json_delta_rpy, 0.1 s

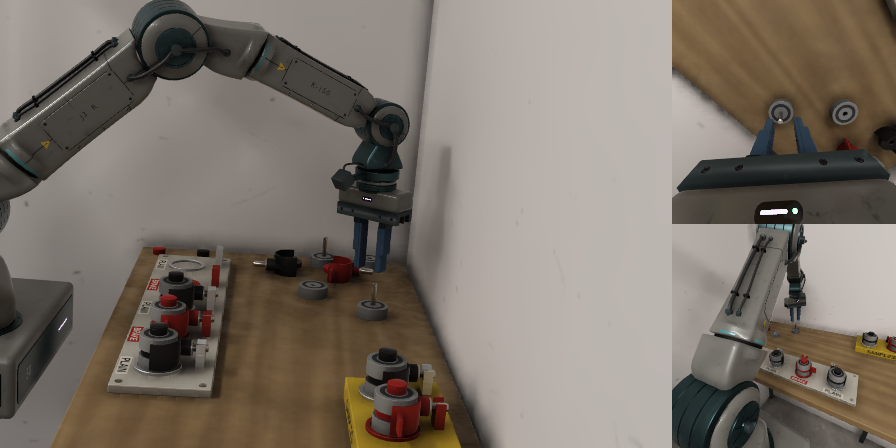R 650 159 92, 2 0 -100, -82 57 -1, 28. Camera 534 -1404 543, 4 97 -24, 100 -2 8

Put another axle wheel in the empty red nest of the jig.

{"arm": {"position": {"x": 4.5, "y": 0.5, "z": -8.0}, "rotation": {"roll": 0.2, "pitch": 0.5, "yaw": 0.0}}}
